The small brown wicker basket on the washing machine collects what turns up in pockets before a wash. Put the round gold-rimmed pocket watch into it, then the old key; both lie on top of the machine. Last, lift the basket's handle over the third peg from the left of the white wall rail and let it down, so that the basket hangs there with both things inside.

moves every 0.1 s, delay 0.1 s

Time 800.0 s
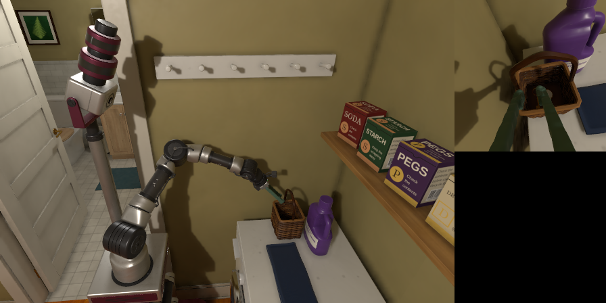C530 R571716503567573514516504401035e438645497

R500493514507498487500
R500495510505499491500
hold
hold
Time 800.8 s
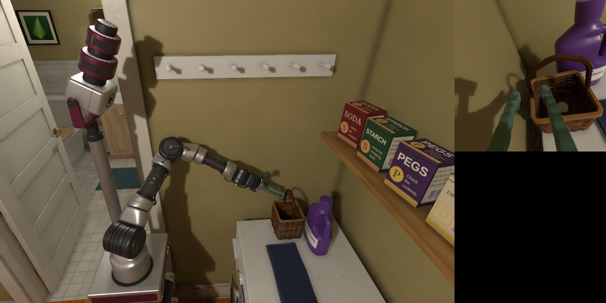C530 R572713509579556523520511403040e434642497

R516511504
R516511504
R514510505
R511509504
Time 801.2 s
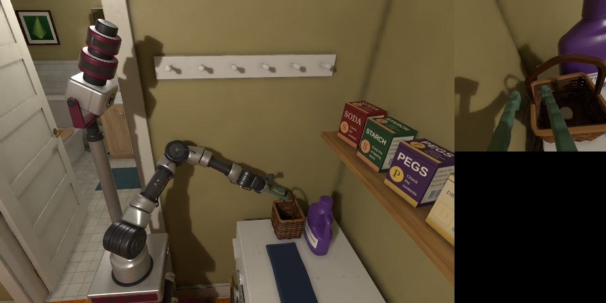C530 R580718511579556523521511403040e442649497

R505504501
R500501500
hold
R497500499500500500460
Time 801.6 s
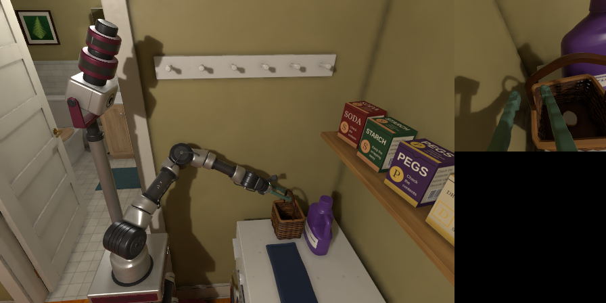C530 R583720512580556523521511403040e444650497

hold
hold
hold
hold
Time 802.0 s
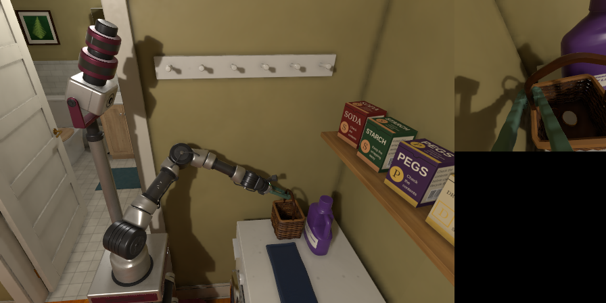C530 R583720512579556523521511403006e444650497

hold
R498498499
R498494499e517504496
R497488499e517498496
R496481499e516492496
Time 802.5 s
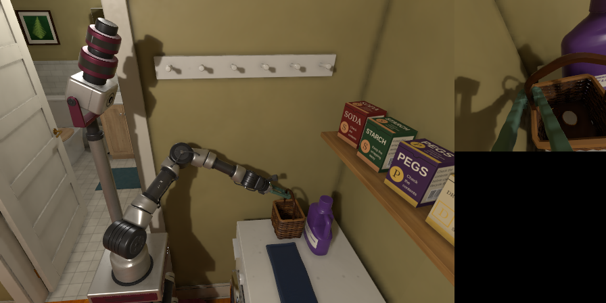C530 R583717512579556524521512403006e444648497

R496478499e516489496
R497474499e516486495
R497475499e516487495
R497477499e516490496
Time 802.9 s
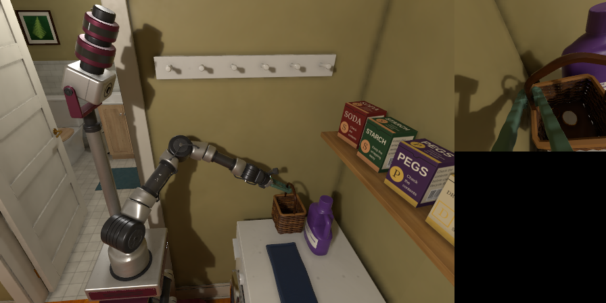C530 R583708512579556524521512403006e444640496

R497479499e516492497
R497481499e516492498
R496480499e517492498
R496479499e517491497
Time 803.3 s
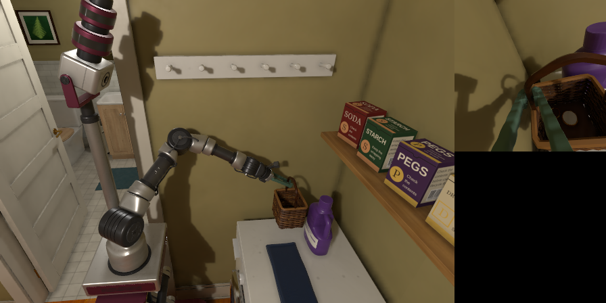C530 R583698512579556524521512403006e444629496

R496481498e517492497
R497480498e518492497
R497479499e518491497
R497479499e518490497
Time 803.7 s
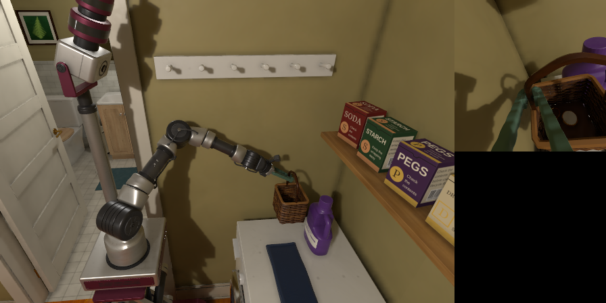C530 R583689512579556524521512403006e444620496

R496478499e518489497
R496478499e518490497
R496478499e518490497
R497479498e518491497
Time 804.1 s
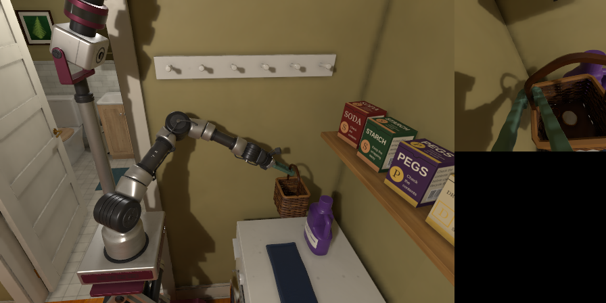C530 R583681512579556524521512403006e443612496

R497480499e519492497
R496485499e519495498
R496491499e519501498
hold
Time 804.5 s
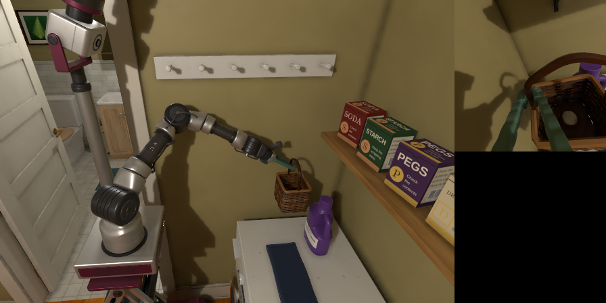C530 R583673512579556524521512403006e444603497

hold
hold
hold
hold
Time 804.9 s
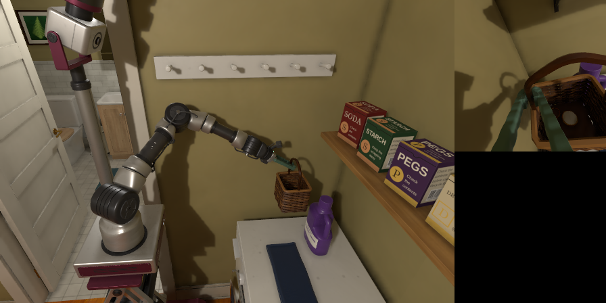C530 R583673512579556524521512403006e444603497

R496487498
R496474498
R495459495499499500500
R493450491499496499500
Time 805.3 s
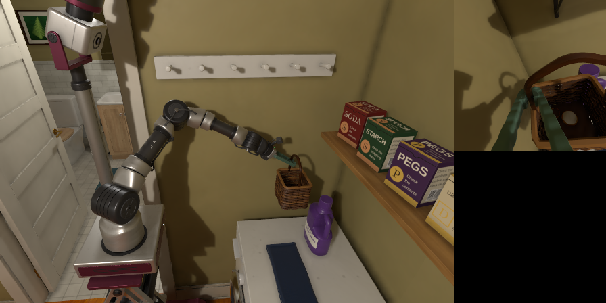C530 R583664512579556524521511403006e442597493

R482450488499489500500e508475474
R469457487499482500500
R461465486499478500500
R457473487498476501500
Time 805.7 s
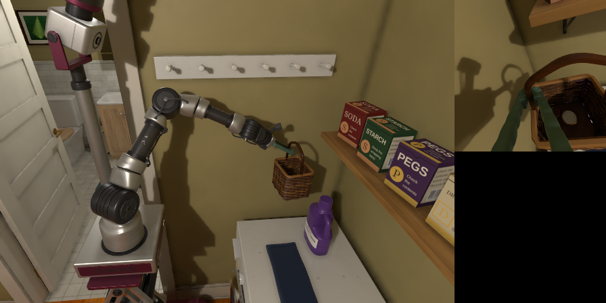C530 R574647507573557538539511408006e438583483

R456477489498475501500
R456478488498474501500e513488471
R455477486498474501500e515491473
R454476486497474501500e516496478
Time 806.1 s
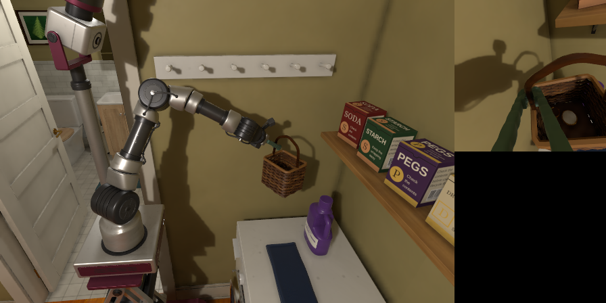C530 R556638501554559560569510428006e433570467

R455477488497474500500e518500483
R455478488498474500500
R455477487498475501500
R455477486498475501500e524509502
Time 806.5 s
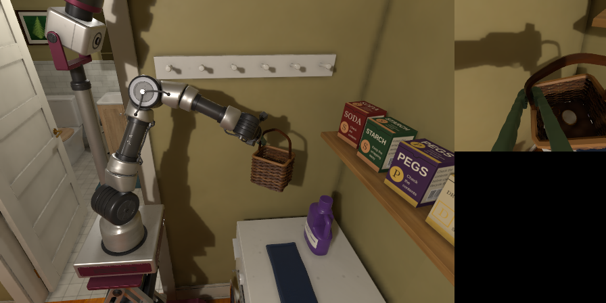C530 R538629495527561574590510458006e431563454

R455477487498474500500e526511505
R455476489498474500500
R455471488499476500500
R455465488499478500500
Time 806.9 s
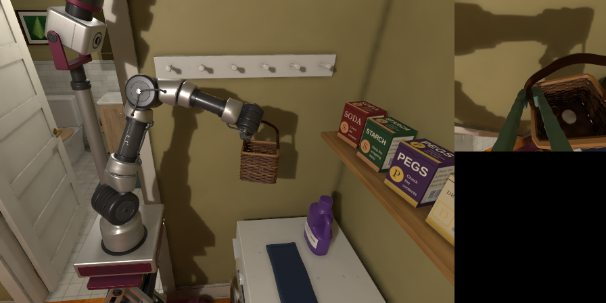C530 R519620488498564577599511493006e431561450

R458458491499482500500
R464453496499487500500
R471449499500492500500e512504498
R477451501501496499500e513504500
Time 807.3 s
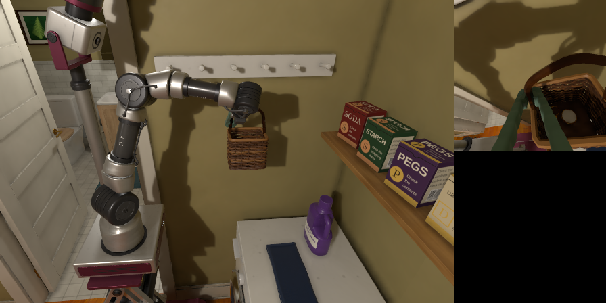C530 R503600484479565573598513516006e425557442

R483460502501498499500e516506505
R487472503
R492486503
hold
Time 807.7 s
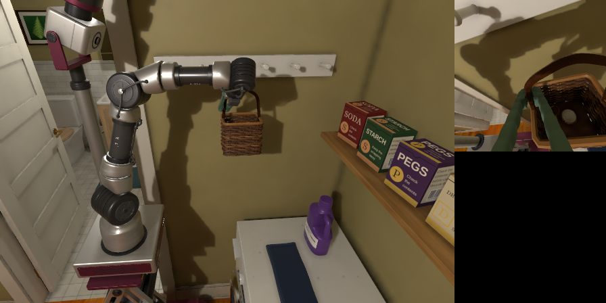C530 R499588484478565573598513518006e423556439

hold
hold
hold
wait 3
R496499502
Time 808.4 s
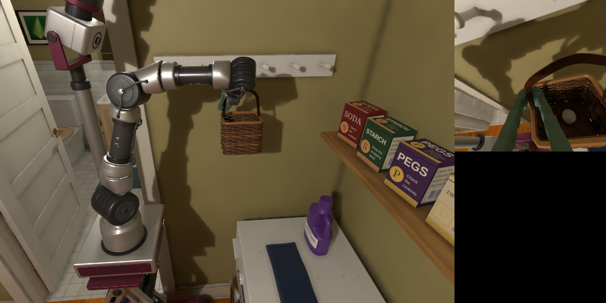C530 R499587484478565573597513518006e423556439

hold
R496498501
hold
R494492502500500498500
R491482506
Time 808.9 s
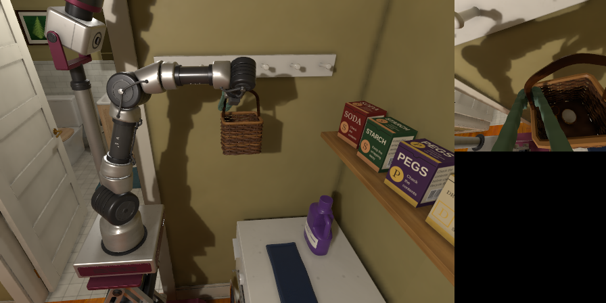C530 R498587484478565573597513518006e422556439

R487470510
R484460513501500499500
R484459518e525510513
R485464524e527510514
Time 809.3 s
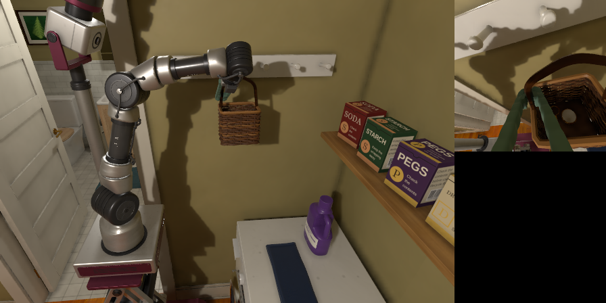C530 R495576488478565573598512518006e422556438

R487475529e527511517
R489486533e526512521
R490495534e525512523
R491498533e525512523
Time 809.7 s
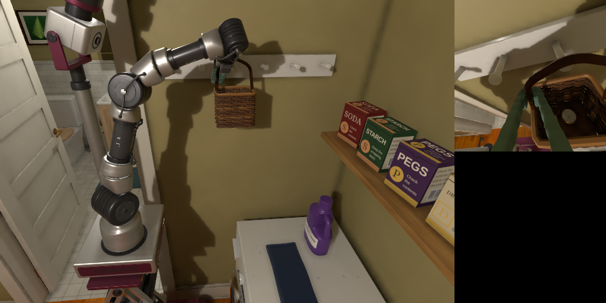C530 R491565501478565573597512519006e423557442

R493502528
R494508520
R494511512
R495510504
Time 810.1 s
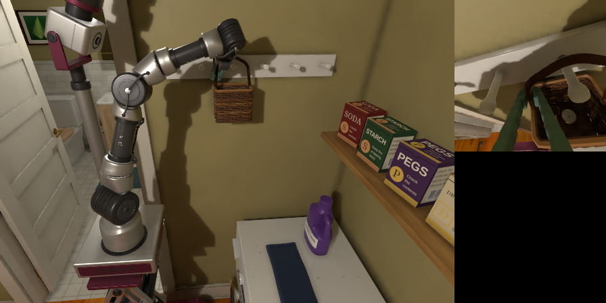C530 R490567511478564573597512519006e422557444

R496509500
R496510500
R496508501
hold
